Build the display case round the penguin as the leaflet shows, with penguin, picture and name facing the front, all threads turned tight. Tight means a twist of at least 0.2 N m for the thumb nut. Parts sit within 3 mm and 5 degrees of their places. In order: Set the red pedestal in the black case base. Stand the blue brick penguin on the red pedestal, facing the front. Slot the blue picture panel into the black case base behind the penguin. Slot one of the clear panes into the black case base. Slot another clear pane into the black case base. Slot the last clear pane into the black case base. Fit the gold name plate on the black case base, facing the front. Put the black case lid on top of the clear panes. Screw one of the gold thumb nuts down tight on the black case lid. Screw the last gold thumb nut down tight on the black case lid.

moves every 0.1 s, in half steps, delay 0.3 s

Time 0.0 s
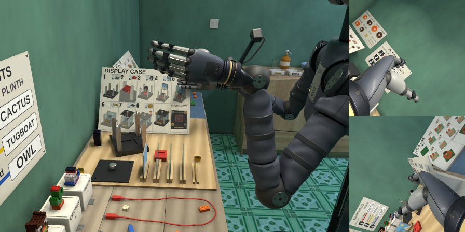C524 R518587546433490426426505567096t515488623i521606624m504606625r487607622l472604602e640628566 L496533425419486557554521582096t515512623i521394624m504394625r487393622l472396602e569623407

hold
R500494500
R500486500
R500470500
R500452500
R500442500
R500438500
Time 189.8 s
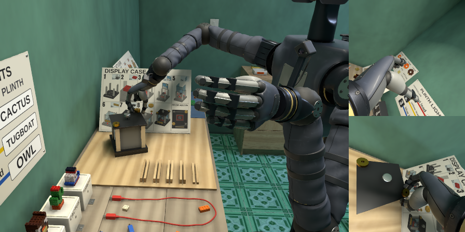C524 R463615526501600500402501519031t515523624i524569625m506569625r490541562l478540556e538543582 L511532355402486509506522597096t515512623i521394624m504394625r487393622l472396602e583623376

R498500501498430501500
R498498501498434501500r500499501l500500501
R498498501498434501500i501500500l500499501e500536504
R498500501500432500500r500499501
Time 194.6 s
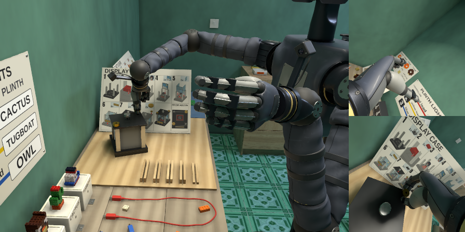C524 R463614526500600500474500597025t515527625i523567625m506566625r490542556l478542551e520546561 L510532355401486509506521597096t515512623i521394624m504394625r487393622l472396602e584622376

R502500499500396500500i500501500l501497504
R502500499499394498500l501498503
R500498500497396499500r500500502l501499503
R499498503498400501500r500500502l500500502e557504549
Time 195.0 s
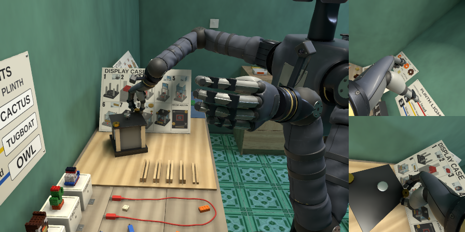C524 R463615526501600501415500552030t515524625i523569625m506569625r490540562l478540555e531547576 L511532355401486509506521597096t515512623i521394624m504394625r487393622l472396602e584622376

R500500500498408501500
R498498501498420501500r500500502l500500501
R498498501497426499500
R498500501497430499500
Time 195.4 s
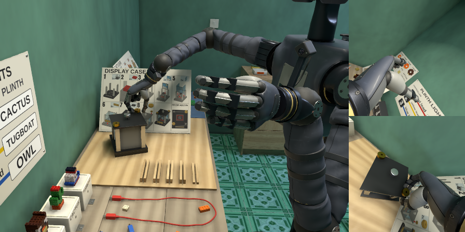C524 R463615526501600501402501481031t515524625i523570625m506569625r491540565l479538558e542548586 L511532355401486509506521597096t515512623i521394624m504394625r487393622l472396602e583623376

R498498501498432501500
R498500501498432501500
R498500501500428500500
R500500500500420500500
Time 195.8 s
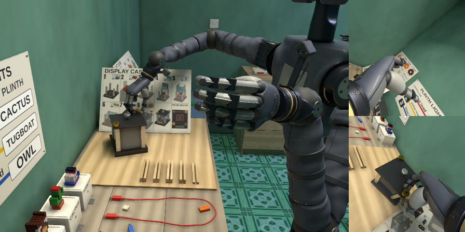C524 R463615526500600501425501434031t515524625i523570625m506569625r491540566l479539559e544550587 L511532355401486509506521597096t515512623i521394624m504394625r487393622l472396602e583622376

R499500498499412498500
R499500498499404498500
R499500498500398500500e428510428
R502500499500400500500
